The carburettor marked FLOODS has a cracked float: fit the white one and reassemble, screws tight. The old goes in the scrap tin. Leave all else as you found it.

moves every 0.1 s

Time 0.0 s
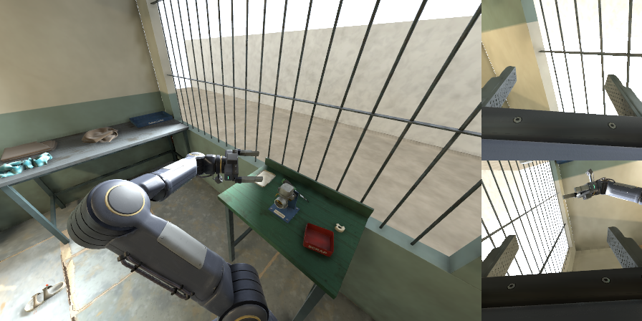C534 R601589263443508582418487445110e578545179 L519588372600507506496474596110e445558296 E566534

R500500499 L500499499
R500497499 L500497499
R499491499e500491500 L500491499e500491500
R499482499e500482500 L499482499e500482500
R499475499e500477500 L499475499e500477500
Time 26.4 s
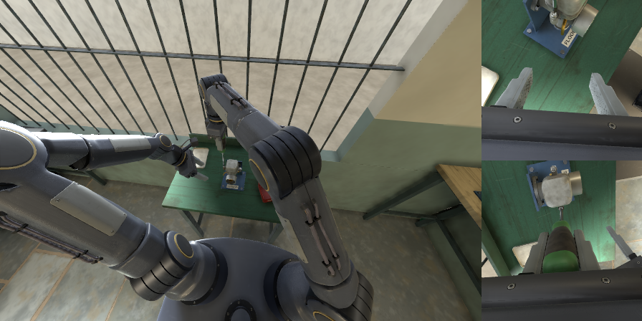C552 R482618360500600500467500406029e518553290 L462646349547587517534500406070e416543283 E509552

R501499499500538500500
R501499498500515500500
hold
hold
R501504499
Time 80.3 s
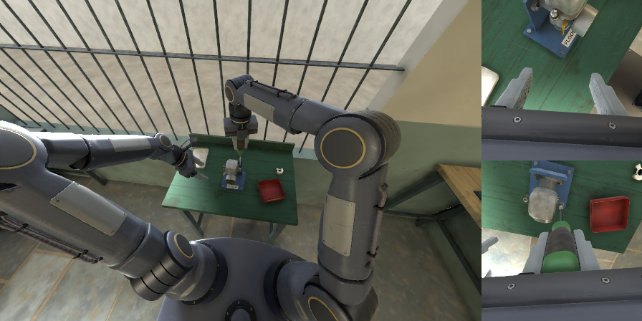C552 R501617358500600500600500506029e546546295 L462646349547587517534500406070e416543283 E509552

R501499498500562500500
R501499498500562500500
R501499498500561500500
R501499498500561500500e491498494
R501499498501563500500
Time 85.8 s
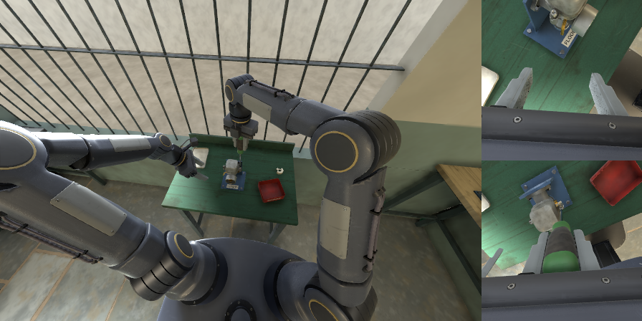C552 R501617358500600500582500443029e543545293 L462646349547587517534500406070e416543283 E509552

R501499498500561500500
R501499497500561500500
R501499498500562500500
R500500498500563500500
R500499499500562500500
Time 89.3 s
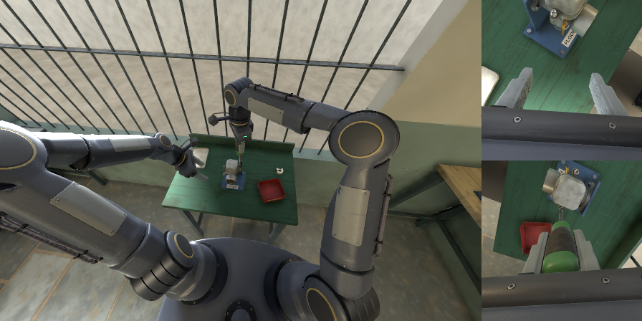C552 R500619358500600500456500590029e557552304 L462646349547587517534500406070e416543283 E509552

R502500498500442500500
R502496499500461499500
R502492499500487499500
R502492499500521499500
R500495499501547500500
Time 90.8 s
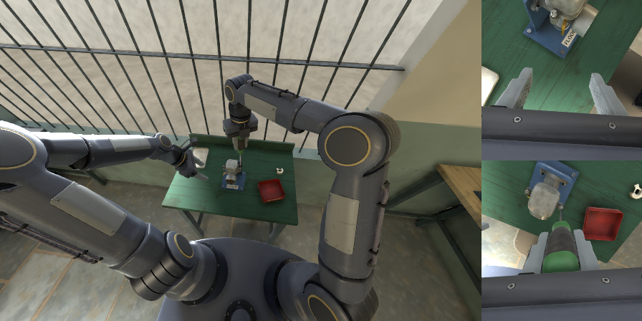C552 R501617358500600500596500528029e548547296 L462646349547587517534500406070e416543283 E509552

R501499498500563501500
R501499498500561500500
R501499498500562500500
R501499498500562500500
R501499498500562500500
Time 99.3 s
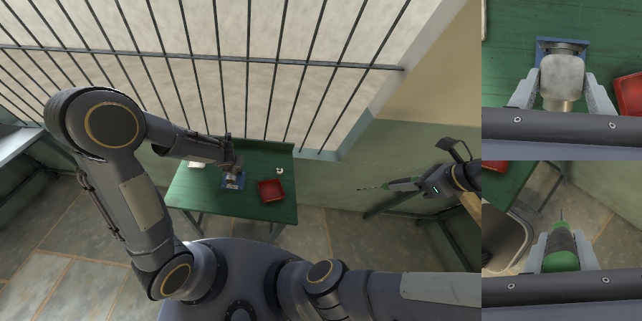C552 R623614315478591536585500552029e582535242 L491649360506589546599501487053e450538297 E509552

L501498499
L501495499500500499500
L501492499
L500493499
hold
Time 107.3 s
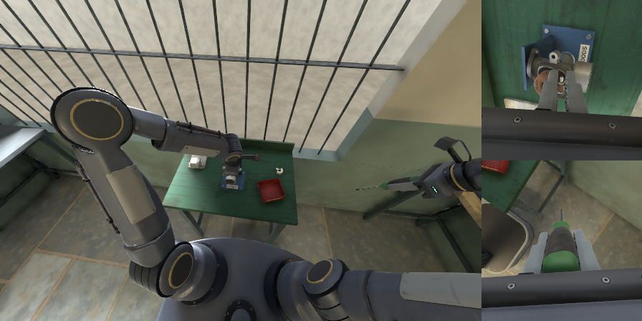C552 R623614315478591536585500552029e582535241 L495649354504595531487531406008e441543305 E509552

L499512502
hold
L499501500
L499499500
L499500499500500500492
L499500499
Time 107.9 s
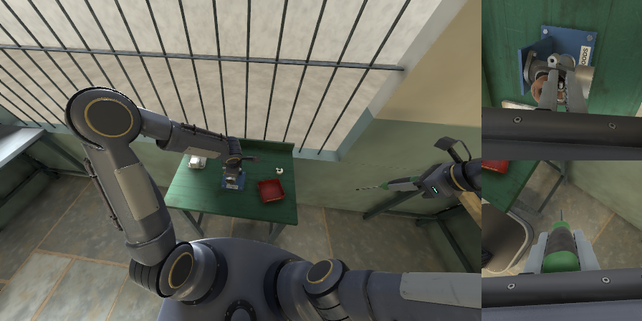C552 R623614315478591536585500552029e582535241 L495653355504595531487531406008e442544307 E509552

hold
hold
hold
hold
L502499499
L506499498
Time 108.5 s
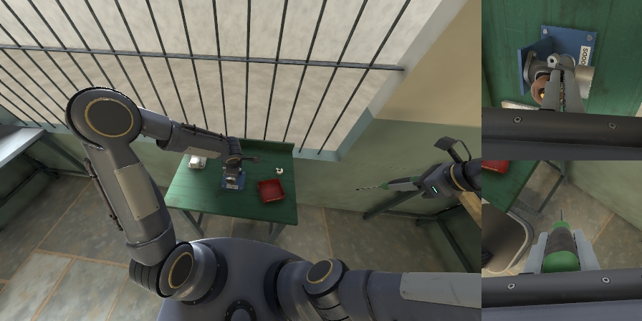C552 R623614315478591536585500552029e582535241 L495653355504595531487531406003e442545307 E509552

L510499498
L511499498
L512499497
L512497497500500500500
L514493496499498500500e505502504
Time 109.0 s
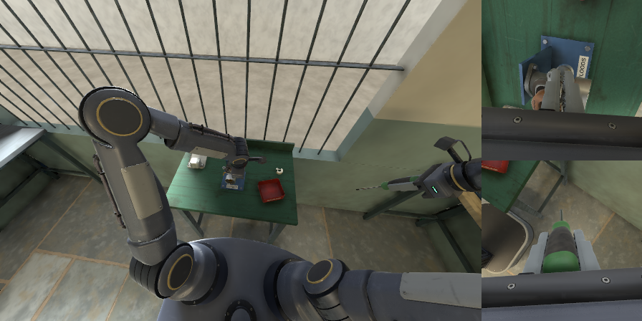C552 R622614315478591536585500552029e582535241 L501652354504595531487531406003e446545309 E509552

L517488494498496499500
L517488491496492498500
L515492489494487497500
L511498487493483497500
L509501487493483497500
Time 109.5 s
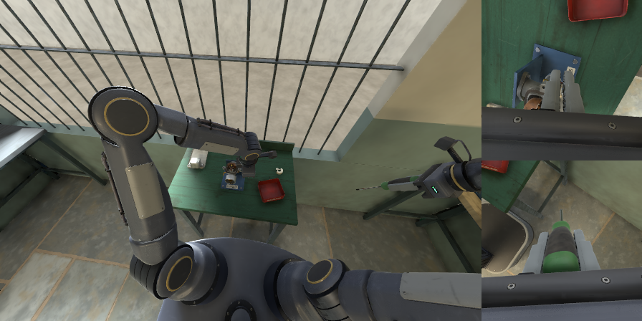C552 R622614315478591536585500552029e582535241 L509648350503597524505523403003e449545310 E509552

L508502487492483497500
L508502487492482497500
L507503487492482498500
L507505487493482499500
L508510487493482499500
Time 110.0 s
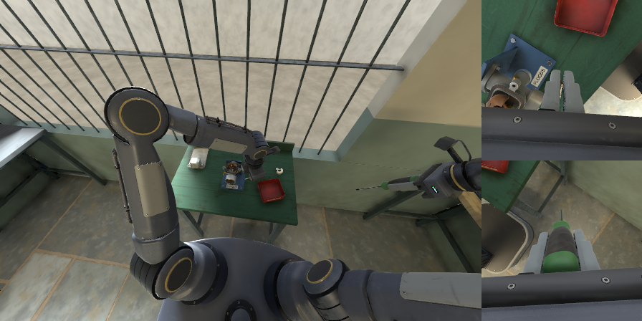C552 R622614315478591536585500552029e582535241 L514650343501599511536510407003e454547312 E509552

L508515487493482499500
L507525488493484499500
L506538489494486500500
L504548492496490500500
L501553496498495500500
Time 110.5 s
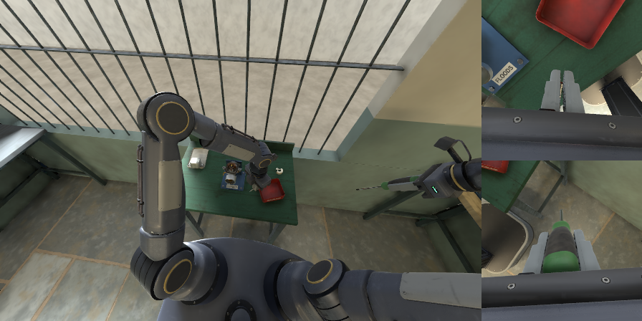C552 R622614315478591536585500552029e582535241 L518666338500600500559500419003e463554320 E509552

L499553498
L499552499e523529520
L499540499e518524515
L499526499e512516509
L499511500e506507503
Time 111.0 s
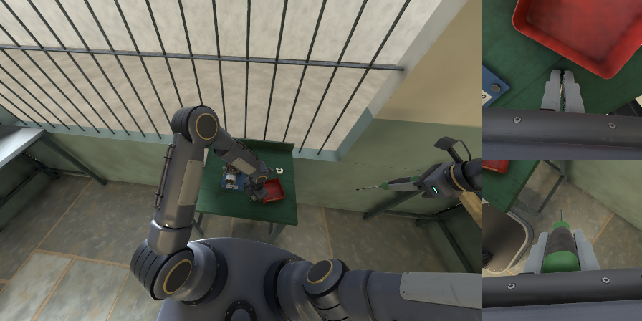C552 R622614315478591536585500552029e582535241 L517689338500600499560500420003e473566328 E509552

Le502503501
hold
hold
L499501499500500500511
hold
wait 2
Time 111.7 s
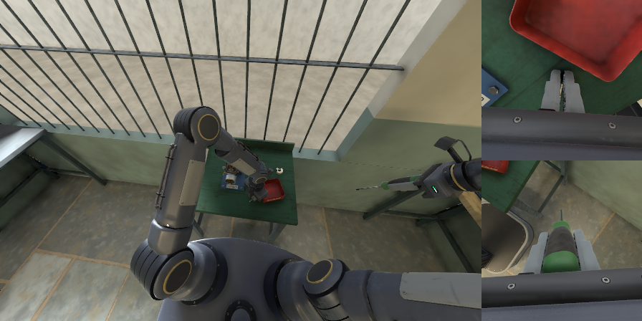C552 R622614315478591536585500552029e582535241 L518689338500600500560500420003e474566328 E509552

hold
hold
L497493502501499500540
L497477502502497500500
L500460501503493499500
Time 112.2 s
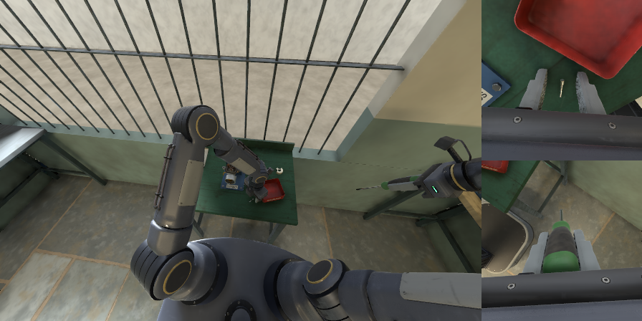C552 R622614315478591536585500552029e582535241 L517686338500600501562501421043e473563326 E509552

L501449500505488498500
L500447500507485497500
L499446501508484496500
L499445502508483495500
L497448503507484496500e477475469
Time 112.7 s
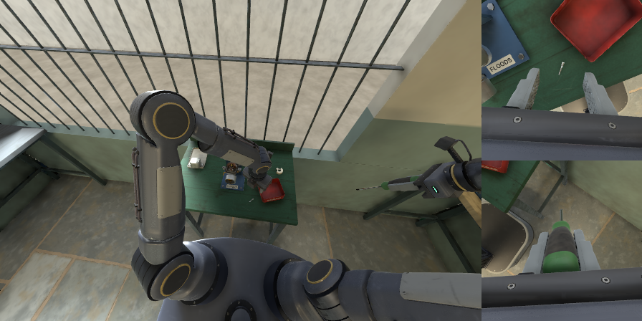C552 R622613315478591536585500552029e582535241 L518659339504599513580505440054e464545310 E509552

L492454506506484496500
L485462512507484495500
L476472518507484495500
L466482525507484496500
L459492529507484496500
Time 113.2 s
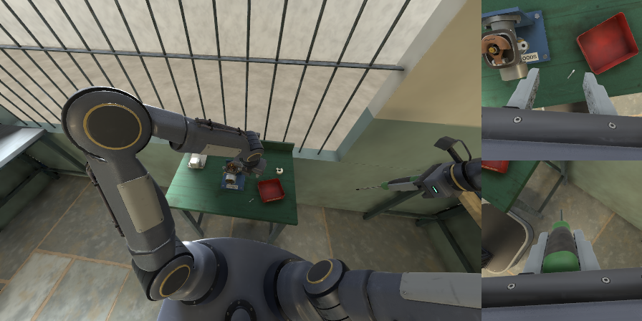C552 R622614315478591536585500552029e582535242 L509641346506596527594503465054e452538297 E509552

L455498532507485496500
L459504528506487497500
L466511523505490497500
L478513515503493498500
hold
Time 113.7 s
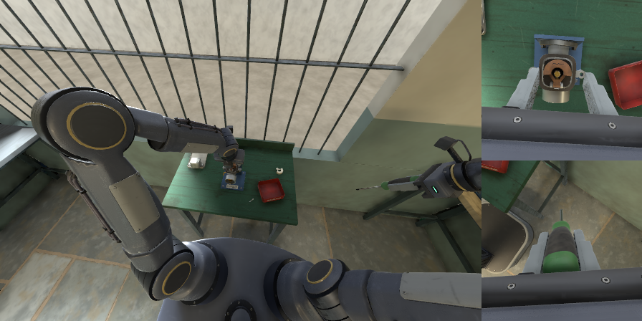C552 R623614315478591536585500552029e582535241 L491644359505593536599500486054e447538296 E509552

hold
hold
L499499499
L499504500
L499511501
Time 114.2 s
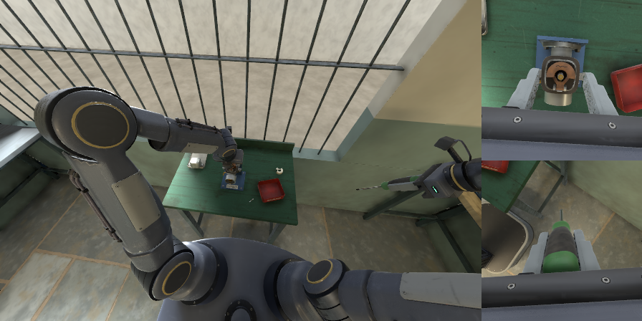C552 R623614315478591536585500552029e582535241 L490645360505593537599500486054e447538297 E509552

L499516501501499500500
L500516500
L500511499
hold
L499501499
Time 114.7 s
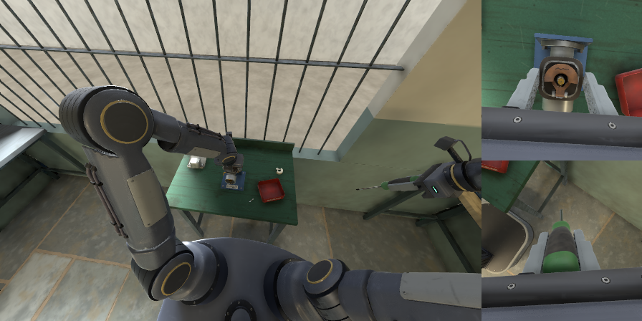C552 R622614315478591536585500552029e582535241 L490652360504593537599500487054e451539300 E509552

hold
L499500499500500500497
L499499499500500500496
hold
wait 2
L499500499500500500497
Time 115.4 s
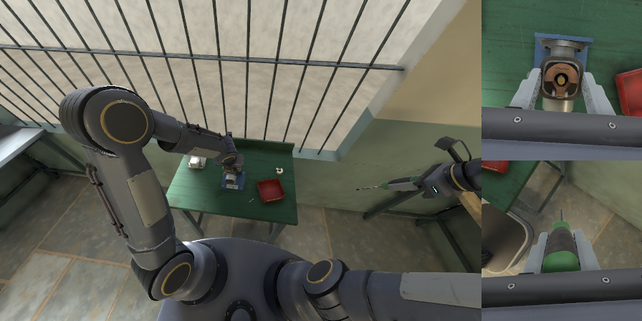C552 R623614315478591536585500552029e582535241 L490652360504593537599500487050e451539300 E509552

hold
L499499499500500500497
hold
L500499499500500500497
hold
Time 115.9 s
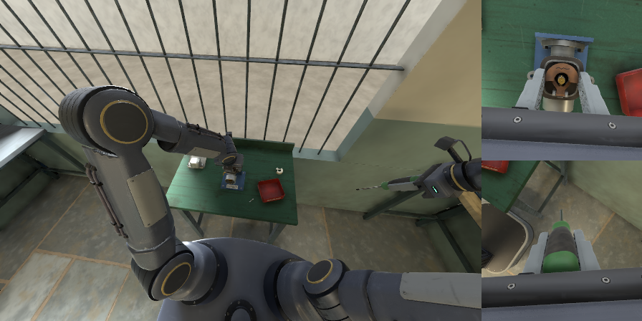C552 R623614315478591536585500552029e582535241 L490652360504593537599501487041e451539300 E509552

L500500499500500499497
hold
L499499500500500500500
L499495500
L499487500
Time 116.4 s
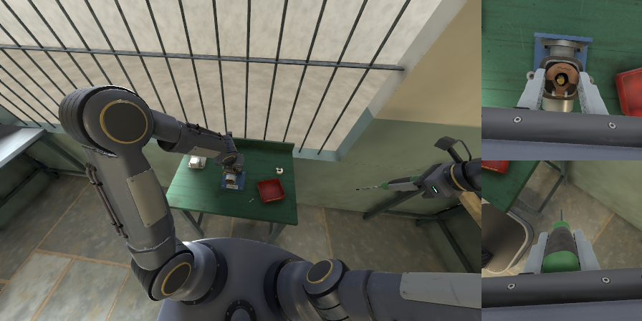C552 R622614315478591536585500552029e582535241 L491651360504593537599500487039e451539300 E509552

L499477499
L500468499
L511472496501497500500
L529486492501492500500
L544501488501489500500
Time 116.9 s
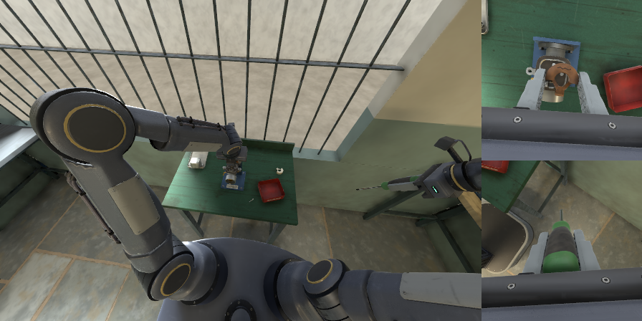C552 R623613315478591536585499552029e582535242 L496640359503592538600500492039e450537295 E509552

L550508486501488500500
L549511486502488500500
L547513486503488500500e549510507
L546519486502489500500
R499499499500500501500 L543525488502491500500
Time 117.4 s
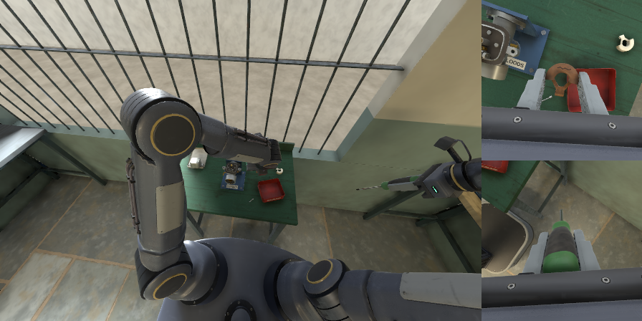C552 R622614315478591536585500552029e582535241 L521646352494591540599501513039e473541299 E509552

L538532490502493499500
L530538491501496499500
L524544492500498499500
L520547493
L515539495
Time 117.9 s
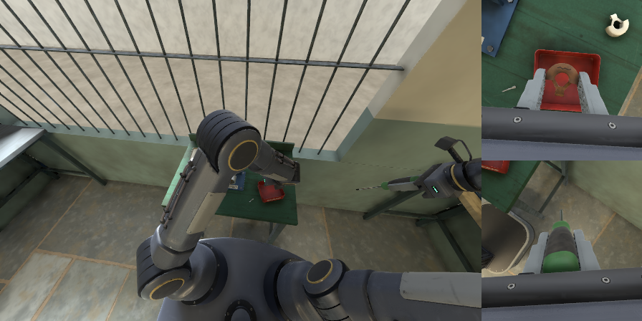C552 R622614315478591536585500552029e582535242 L537667348491591541598500521039e497553301 E509552

L507519497
L501504499
hold
hold
hold
hold
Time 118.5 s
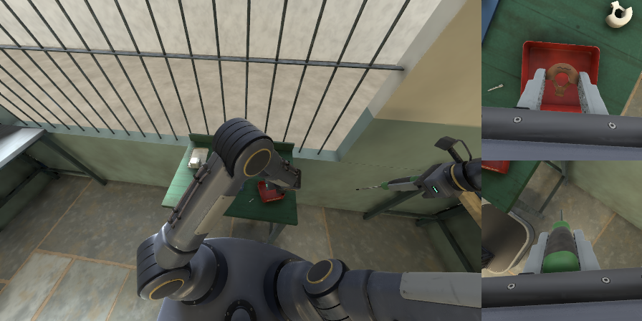C552 R622614315478591536585500552029e582535242 L539672348491591541598500520039e501557302 E509552

L498499500
hold
hold
hold
L498518498
L498535498
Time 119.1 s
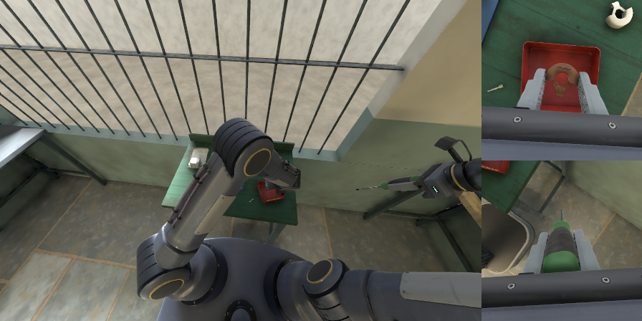C552 R622614315478591536585500552029e582535242 L538675348491591541598500521039e503558302 E509552

L498538498
L499527499501500500513
L499513498e508510502
L499504499e501504503
Le498501503
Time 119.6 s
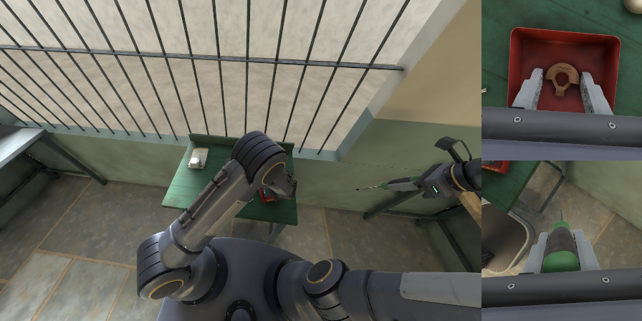C552 R622614315478591536585500552029e582535242 L538687348491590542598500521052e510566303 E509552

hold
hold
hold
hold
L499482499
L500464500499501501500
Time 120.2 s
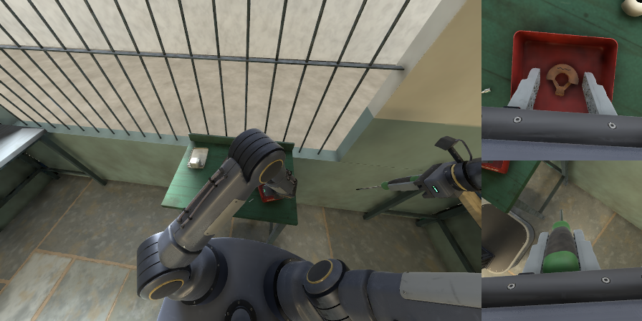C552 R622614315477591536585500552029e582535241 L538682348491590542598500520052e508564303 E509552

L502453503497509503500
L503457508495520507500
L507466514492533512500
L509480517490541515500
L510490520489546515500
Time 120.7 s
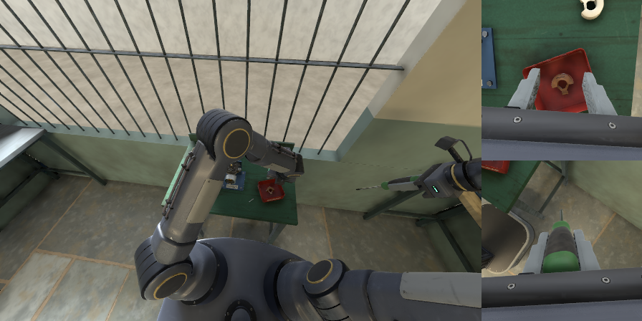C552 R622613315478591536585500552029e582535242 L542665354493594534594517471052e492557311 E509552

L510495520489548514500
L510497520489550513500
L510498519490549511500
L510499520490550510500
L510501519491550508500
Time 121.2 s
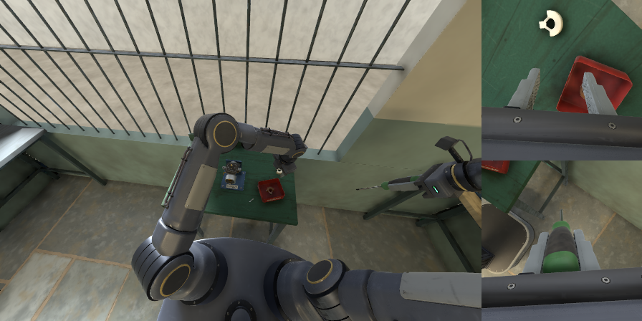C552 R622613315478591536585500552029e582535241 L547665364496598519533519408052e485569325 E509552

L510503519491550507500
L510504519492550505500
L510508519492550504500
L509513519492550503500
L509527519492551502500
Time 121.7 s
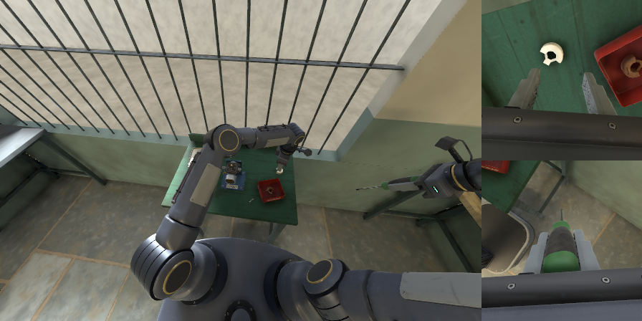C552 R622613315478591536585500552029e582535241 L552669374499600505449504414052e487586334 E509552

L509537517493547500500
L505529511496530500500
L501510504499512500500
hold
L499499499
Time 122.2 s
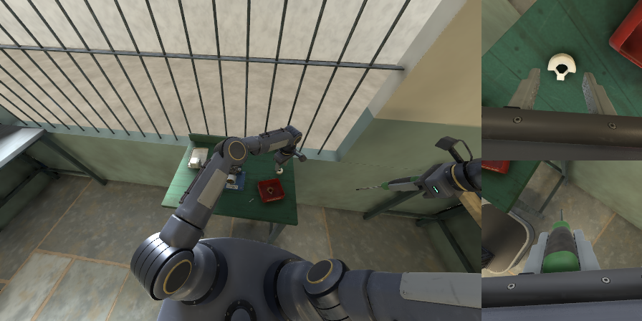C552 R622613314478591536585500552029e582535241 L555679378500600499421499438052e492600336 E509552

L499501500501500499503
L499510499501501500500
L498519498501503500500e500513503
L498523498
L498519499
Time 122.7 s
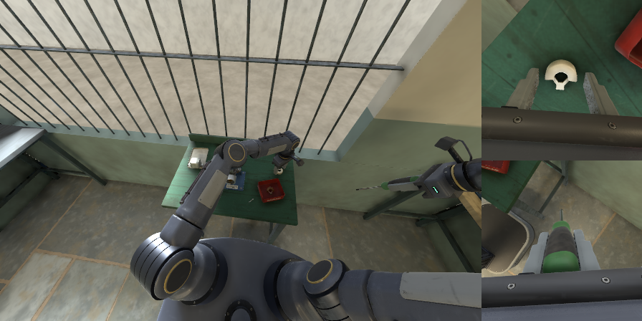C552 R622614315478591536585500552029e582535241 L554687378500600500420500440055e491604337 E509552

L499510499
hold
hold
L499498500500500500497
hold
L499499499
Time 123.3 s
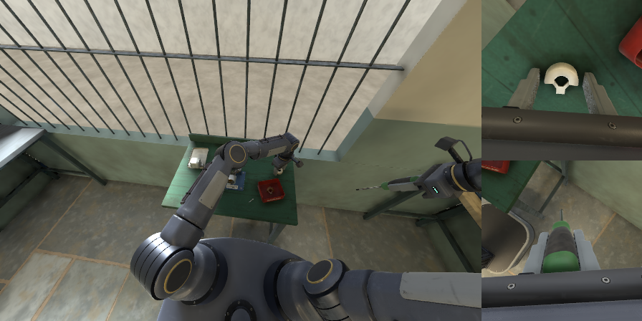C552 R622614315478591536585500552029e582535241 L554688378500600500420500440052e492606337 E509552

L499499499500500500497
L499499499
L499499499500500500497
hold
L499499499500500500497
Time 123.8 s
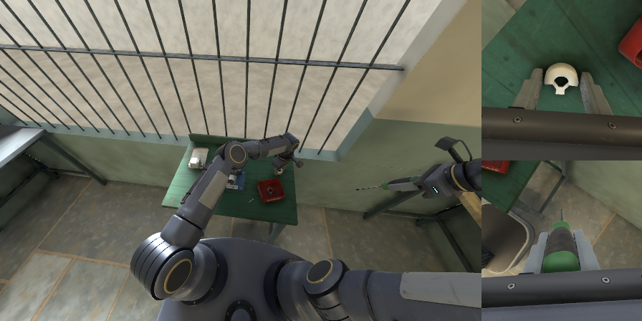C552 R622614315478591536585500552029e582535241 L554688378500600500420500440046e492606336 E509552

hold
L499499499500500499497
hold
L499499499500500500497
hold
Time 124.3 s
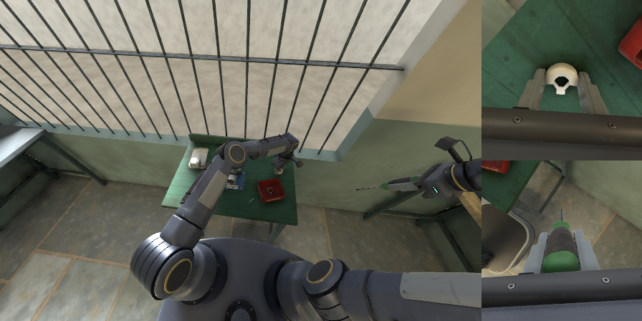C552 R622614315478591536585500552029e582535241 L554688378500600500420500440039e492606337 E509552

hold
hold
hold
L498479499500499500500
L497459499500498500500
L493441498500493499500
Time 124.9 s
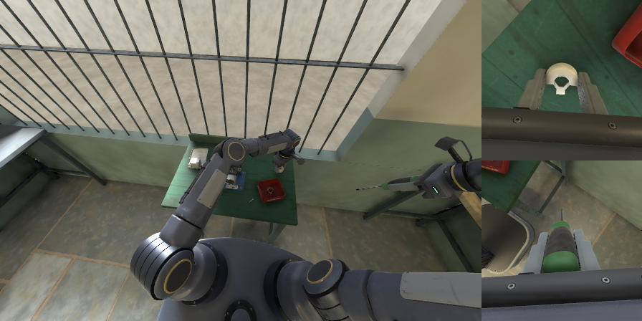C552 R622614314477591536585500552029e582535241 L554680378500600500421500439039e491600336 E509552

L487440495500487500500
L481436495500482500500
L478437493500478500500e475460495
L468444491500468500500
L459453488500458500500
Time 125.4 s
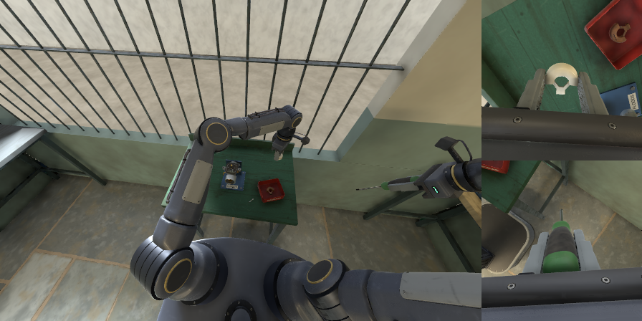C552 R622614315477591536585500552029e582535241 L544650375500600501447501415039e478578334 E509552

L451467486499451500500
L448480485499447500500
L446491485499444500500
L446496485499444500500
L448500485499446500500
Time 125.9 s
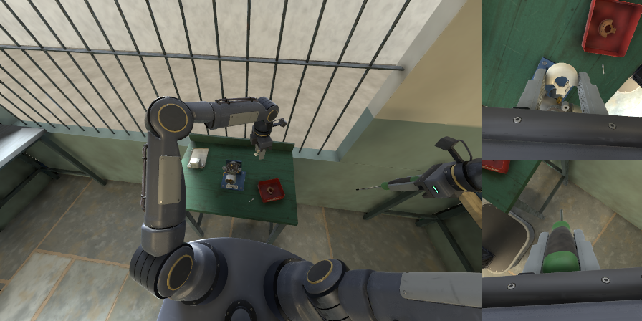C552 R622614315477591536585500552029e582535241 L519640368500600500536500407039e457559325 E509552

L448501485500445500500e469476477
L450503485500448500500
L454505487500453500500
L460508489499459500500
L468509490499465500500
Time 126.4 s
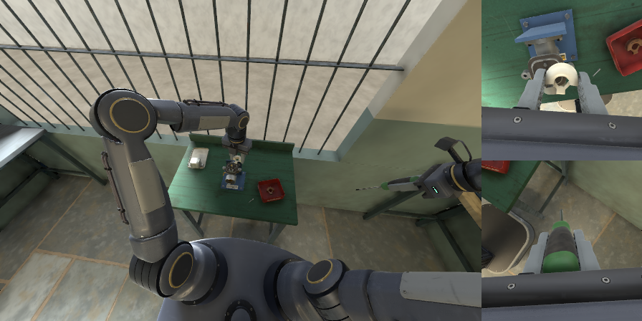C552 R623614315478591536585500552029e582535242 L495643361500600500595500468039e444548313 E509552

L480507493500478500500
L492503497
hold
hold
hold
L500505499
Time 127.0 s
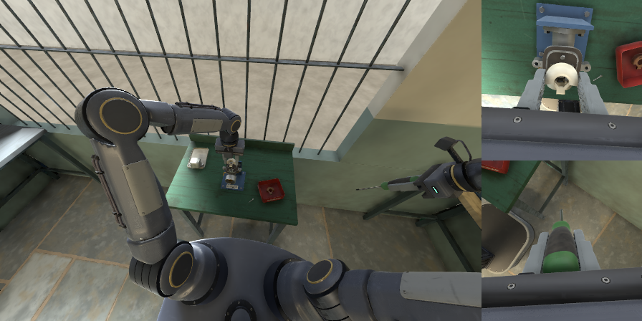C552 R623614315478591536585500552029e582535242 L490645360500600500599500487039e443547311 E509552

L499512499500501500500
L499515499
L499514500500501500500
L499512499
L499508499500500500510
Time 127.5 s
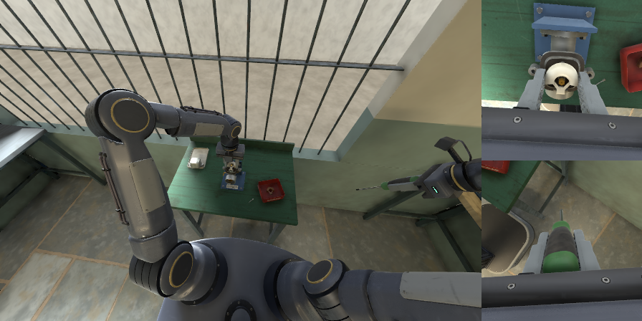C552 R623614315478591536585500552029e582535242 L490651360500600500599500485039e444549314 E509552

L499504499
hold
hold
hold
hold
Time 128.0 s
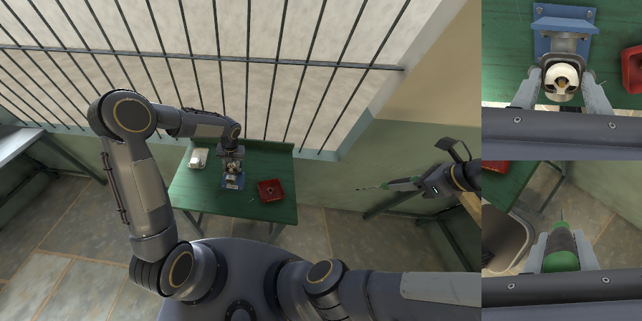C552 R623614315478591536585500552029e582535242 L490653360500600500599500485049e444549314 E509552

hold
hold
L500485499
L502472497500502500465
L510472491500509500500
L518484484500515500500
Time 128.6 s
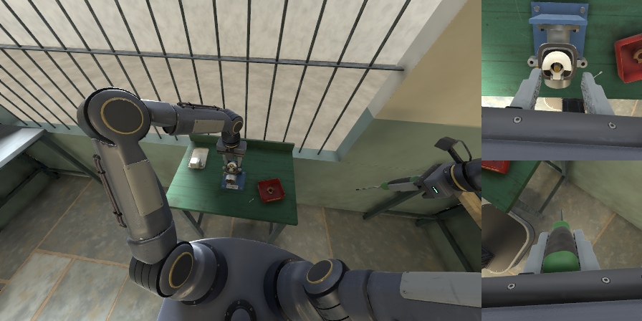C552 R623614315478591536585500552029e583535242 L493644358500600500597500478042e443547311 E509552

L523492481500519500500
L523497480500519500500
L523499480500519500500
L523501479500520500500
L523502480500520500500
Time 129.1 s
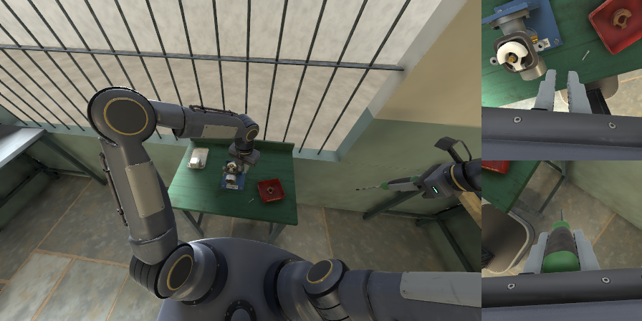C552 R623614315478591536585500552029e582535242 L505643348499600500584501446014e447546311 E509552

L523505480500520500500e509506508
L522512480500518499500
L522521480499518499500
L519535483500516500500
L514546488500512500500
